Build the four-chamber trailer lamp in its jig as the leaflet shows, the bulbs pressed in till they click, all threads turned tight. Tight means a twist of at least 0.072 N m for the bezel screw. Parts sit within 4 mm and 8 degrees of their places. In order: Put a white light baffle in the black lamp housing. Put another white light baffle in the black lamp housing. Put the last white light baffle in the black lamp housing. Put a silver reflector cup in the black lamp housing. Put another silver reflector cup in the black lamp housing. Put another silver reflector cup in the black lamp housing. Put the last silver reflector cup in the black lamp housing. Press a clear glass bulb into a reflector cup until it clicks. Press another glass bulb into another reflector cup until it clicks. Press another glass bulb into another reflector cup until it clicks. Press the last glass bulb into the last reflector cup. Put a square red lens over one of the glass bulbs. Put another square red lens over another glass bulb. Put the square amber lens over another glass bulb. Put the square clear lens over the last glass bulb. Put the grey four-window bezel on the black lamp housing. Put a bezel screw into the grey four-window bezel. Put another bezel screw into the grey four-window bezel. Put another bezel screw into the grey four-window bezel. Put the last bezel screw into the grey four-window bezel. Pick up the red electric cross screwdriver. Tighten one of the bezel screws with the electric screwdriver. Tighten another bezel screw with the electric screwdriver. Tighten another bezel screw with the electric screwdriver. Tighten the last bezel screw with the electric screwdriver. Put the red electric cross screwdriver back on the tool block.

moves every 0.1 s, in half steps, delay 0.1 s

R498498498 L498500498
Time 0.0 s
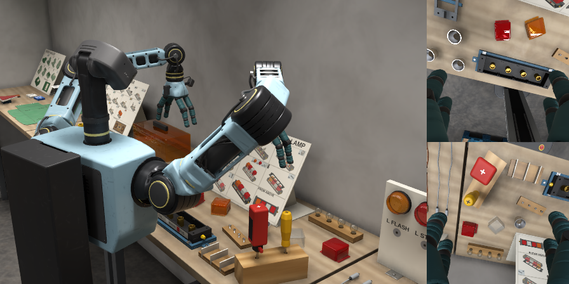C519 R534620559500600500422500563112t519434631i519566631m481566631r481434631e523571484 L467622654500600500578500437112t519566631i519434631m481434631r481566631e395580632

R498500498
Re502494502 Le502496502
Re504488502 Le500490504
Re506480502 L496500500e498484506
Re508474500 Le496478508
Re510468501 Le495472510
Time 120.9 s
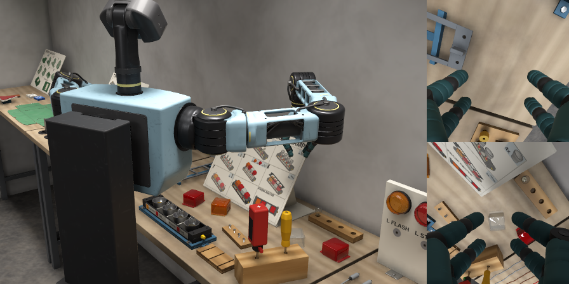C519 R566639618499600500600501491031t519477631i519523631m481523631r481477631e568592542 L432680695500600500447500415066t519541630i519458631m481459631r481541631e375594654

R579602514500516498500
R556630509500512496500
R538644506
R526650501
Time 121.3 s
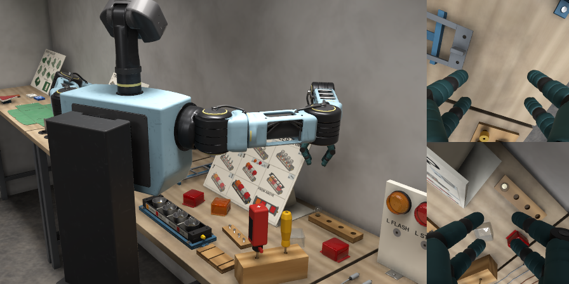C519 R583650622499600500598501479031t519477631i519523631m481523631r481477631e567595547 L432680696500600500447500415066t519541630i519458631m481459631r481541631e375594654

R516646501502502498500
R508630498502502498500
R502606498
R498570498
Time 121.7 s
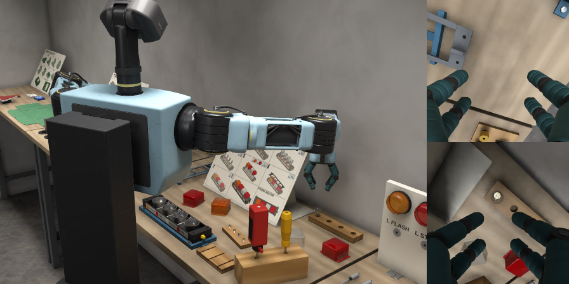C519 R587672622499600500597500477031t519477631i519523631m481523631r481477631e565603550 L432680695500600500447500415066t519541630i519458631m481459631r481541631e375594654

R496538498
hold
hold
hold
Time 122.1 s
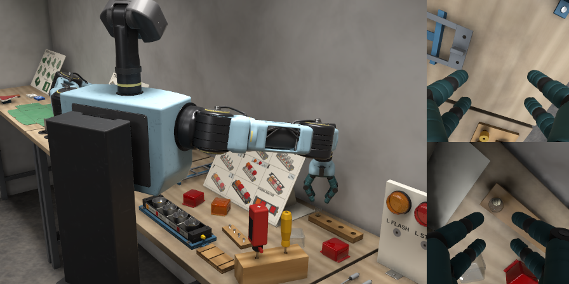C519 R587681622500600500597500476031t519477631i519523631m481523631r481477631e564607551 L432680695500600500447500415066t519541630i519458631m481459631r481541631e375594654

hold
hold
hold
R496498498
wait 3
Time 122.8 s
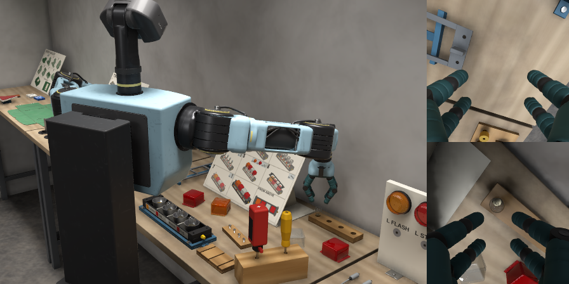C519 R587681622500600500597500476031t519477631i519523631m481523631r481477631e564607551 L432680695500600500447500415066t519541630i519458631m481459631r481541631e375594654

R498522500
R496548498
R496566498
R498568498t500504500i500495500m500495500r500505500
R498550498
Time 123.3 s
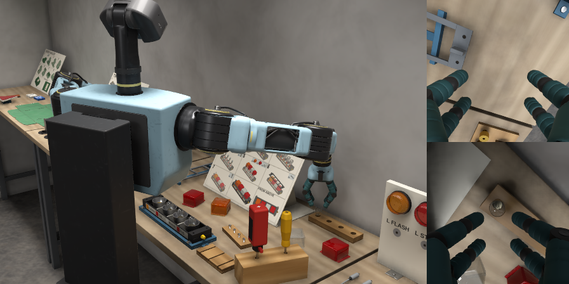C519 R587686622500600500597500476031t519477631i519523631m481523631r481477631e563609552 L432680695500600500447500415066t519541630i519458631m481459631r481541631e375594654

R498530498t500504500i500495500m500495500r500505500
R498512498t500504500i500495500m500495500r500505500
Rt500504500
Rt500503499i500494498m500494498r500506498
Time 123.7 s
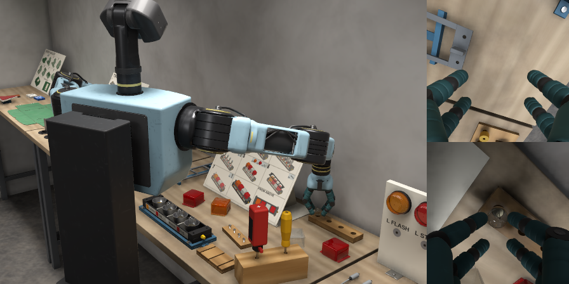C519 R587693623500600500597500476021t519481631i519518631m481518631r481482631e562612554 L432680696500600500447500415066t519541630i519458631m481459631r481541631e375594654

Rt500507497i500486495m500488495r500512495
Rt500511495i500480491m500483492r500517492
Rm500487494r500513494
R498496498t500512496i500480492m500491496r500509496
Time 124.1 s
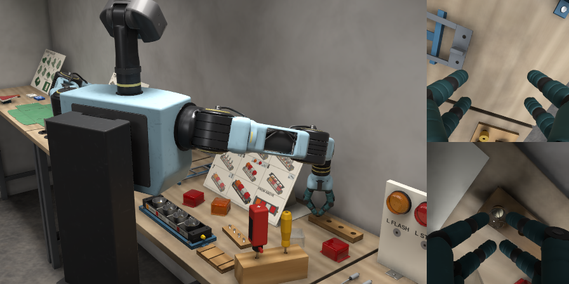C519 R587693623500600500597500476017t519483630i519517631m481507627r481493627e562612554 L432680696500600500447500415066t519541630i519458631m481459631r481541631e375594654

R498472496i500481492r500508497e506482500
R498446498
R498418498
R498402498
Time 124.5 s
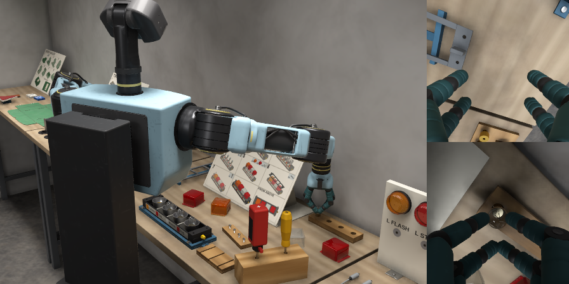C519 R587690622500600500597500476017t519483630i519516630m481506627r481494627e563610553 L432680696500600500447500415066t519541630i519458631m481459631r481541631e375594654

R498394496
R498392496
R498390498
R496392498
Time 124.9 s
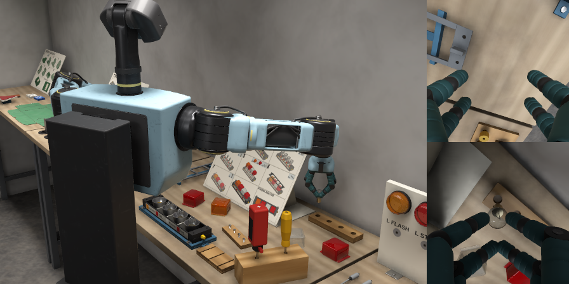C519 R587677622500600501597500476017t519483630i519516630m481506627r481494627e565604550 L432680695500600500447500415066t519541630i519458631m481459631r481541631e375594654

R486396495498498500500
R469408488498494500500
R433440478498488500500
R398474468500482500500
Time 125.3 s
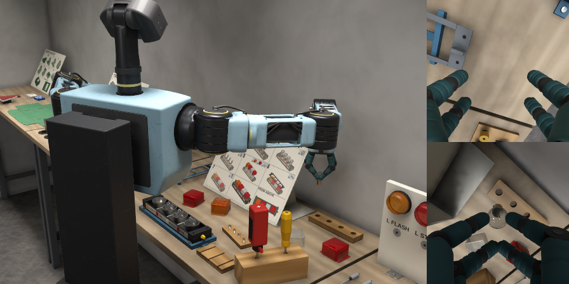C519 R585659622501600500597500477017t519483630i519516630m481506627r481494627e566598547 L432680696500600500447500415066t519541630i519458631m481459631r481541631e375594654

R370502461500476502500
R356518458500474502500
R350526466500472502500
R347530478498470502500
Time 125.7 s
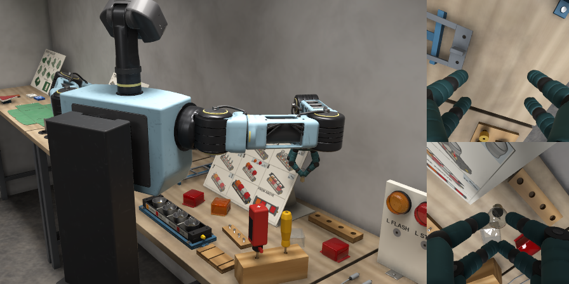C519 R568657617501600500599499488017t519483630i519516630m481506627r481494627e568597540 L432680695500600500447500415066t519541630i519458631m481459631r481541631e375594654

R344532495498470502500e496508530
R345530511498470502500
R346530524500472502500
R346528532500472502500
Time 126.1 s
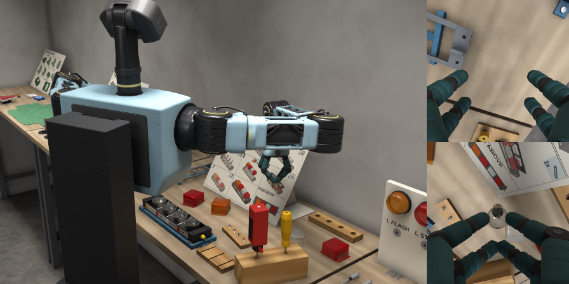C519 R546661615501600500600499503017t519483630i519516630m481506627r481494627e567599542 L432680695500600500447500415066t519541630i519458631m481459631r481541631e375595654

R348530536500472502500
R350528538500472502500
R350528540500472502500
R350528540502472502500
